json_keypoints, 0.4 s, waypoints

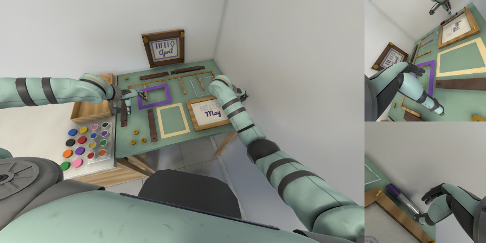R 585 -186 65, 10 -24 -97, 40 -88 26, 36, tips 13 15 104, 18 63 105, 3 64 105. L 422 288 129, 1 0 -100, -90 43 -1, 81, tips 13 10 103, 18 -89 104, 3 -90 105. Base. Head 10 53. Camera 119 15 571, 50 11 -86, 18 -98 -2
{"right": {"points": [572.6, -156.9, 180.8, 573.9, -161.0, 57.6, 596.2, -210.0, 72.1], "thumb": [12.6, 15.4, 104.1], "index": [17.7, 63.5, 105.4], "middle": [3.5, 64.1, 105.4]}, "left": {"points": [421.3, 288.1, 248.6, 376.6, 309.6, 128.3, 467.3, 266.0, 128.9], "thumb": [12.7, 10.3, 103.3], "index": [17.8, -89.1, 104.3], "middle": [3.5, -89.6, 105.2]}, "base": [0.0, 0.0, 0.000], "head": [0.180, 0.932]}

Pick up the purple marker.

{"right": {"points": [574.6, -163.0, 174.9, 576.3, -168.1, 52.3, 596.5, -213.7, 65.3], "thumb": [12.6, 18.4, 104.1], "index": [17.7, 61.5, 105.4], "middle": [3.5, 62.1, 105.4]}, "left": {"points": [420.7, 288.1, 248.5, 376.0, 309.6, 128.2, 466.7, 266.1, 128.8]}, "base": [0.0, 0.1, 0.000]}
